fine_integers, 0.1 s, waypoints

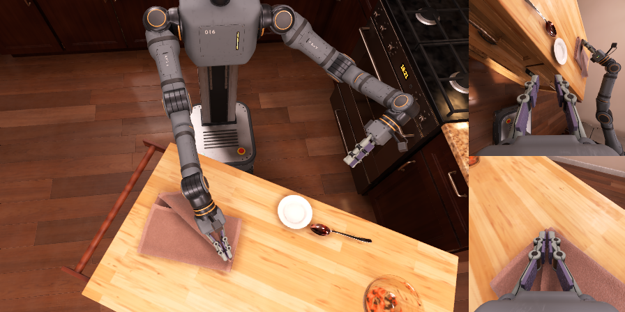R 844 -54 965, 73 31 -60, 39 -92 0, 3. L 599 389 1016, 47 -67 -57, 3 -64 77, 30. Camera 1002 -78 1948, -44 8 -90, 11 99 3
84385,-5417,96544,-26092,-5349,-12959,250,59936,38864,101588,22120,2896,5423,3009

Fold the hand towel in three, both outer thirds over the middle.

85557,-5733,95743,-26289,-4625,-13385,2564,59937,38889,101647,22129,2921,5404,3009
